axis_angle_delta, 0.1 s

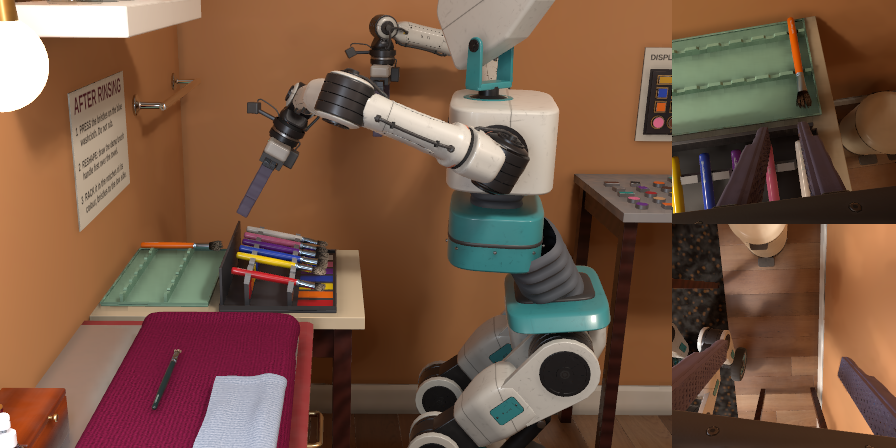R 339 -414 214, 0 0 -100, 0 -100 0, 128. L 563 107 122, 47 9 -88, 17 -99 -1, 33. Base. Camera 94 1713 580, 16 -95 -28, -99 -17 1

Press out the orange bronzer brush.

right position: 0.0 0.0 0.0
left position: 5.1 -1.1 -0.6; rotation: -0.37 0.93 0.01 1.8
base: 0.0 0.0 0.0
